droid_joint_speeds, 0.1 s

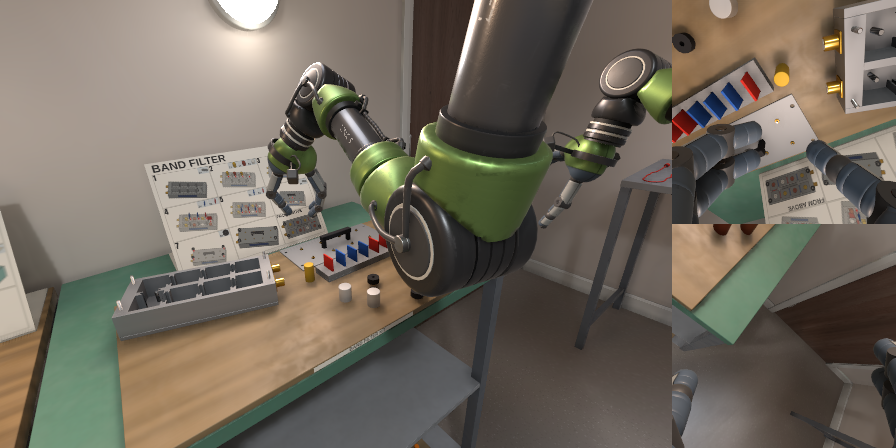R joints 5 -24 139 16 -108 25, 395 -221 186, 67 -7 -74, 62 -48 62, 126, tips 0 -75 146, 12 74 147, -12 74 147. L joints -1 7 110 -32 -88 -113, 569 255 184, 24 -10 -97, 38 93 0, 33, tips 0 25 145, 12 -25 146, -12 -25 146. Torso joints 783. Base. Camera -43 417 404, 86 -34 -38, -39 -92 -6

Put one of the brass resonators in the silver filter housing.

[0.00, 0.00, 0.00, 0.00, 0.00, 0.00, 0.00, 0.000, 0.000, 0.000, 0.000, 0.000, 0.000, 0.000, 0.000, 0.000, 0.01, 0.06, -0.26, 0.17, 0.28, -0.64, 0.74, 0.000, 0.000, 0.000, 0.000, 0.000, 0.000, 0.000, 0.000, 0.000, 0.000, 0.000, 0.000, 0.00]
